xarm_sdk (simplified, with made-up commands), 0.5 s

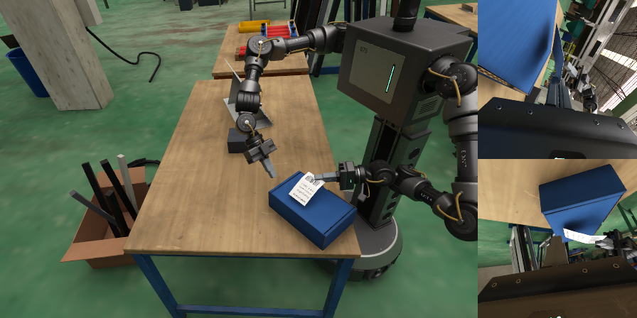R 569 61 941, -18 66 -73, -97 -26 0, 0. L 428 140 926, 86 -48 -15, 20 5 98, 0. Base. Camera 899 692 1633, -24 -72 -65, -92 38 -9
right.set_servo_cartesian([569.4, 61.3, 940.8, -179.9, 43.3, -74.8])
right.set_gripper_position(0)
left.set_servo_cartesian([428.2, 140.3, 925.6, 98.9, 8.3, 62.0])
left.set_gripper_position(1)
base.move(0.0, 0.0, 0.0)

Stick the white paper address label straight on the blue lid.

right.set_servo_cartesian([569.6, 60.9, 940.7, -179.9, 43.3, -74.8])
left.set_servo_cartesian([436.8, 148.9, 925.3, 98.9, 8.3, 62.5])
left.set_gripper_position(0)
base.move(-0.1, 0.0, 0.0)
